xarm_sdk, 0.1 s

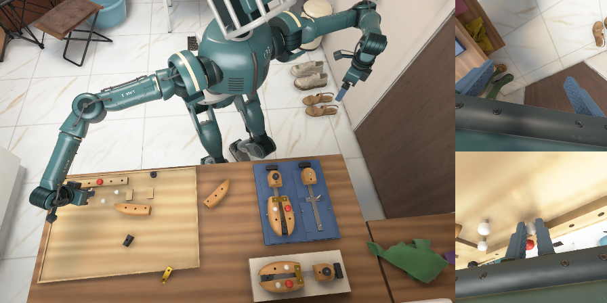R 125 -708 794, -27 30 -92, -72 -69 -1, 16. L 318 321 981, -1 0 -100, -39 92 0, 110. Base. Camera 666 -434 1756, -39 25 -89, 51 86 2
right.set_servo_cartesian([124.8, -708.2, 794.0, -179.4, 23.7, -46.1])
right.set_gripper_position(121)
left.set_servo_cartesian([317.5, 321.4, 980.7, 180.0, -0.4, -157.1])
left.set_gripper_position(850)
base.move(0.0, 0.0, 0.0)

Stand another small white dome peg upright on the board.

right.set_servo_cartesian([141.3, -715.5, 811.5, -174.3, 18.6, -41.4])
right.set_gripper_position(0)
left.set_servo_cartesian([317.5, 321.6, 980.7, 180.0, -0.4, -157.1])
base.move(-0.1, -0.2, 0.0)
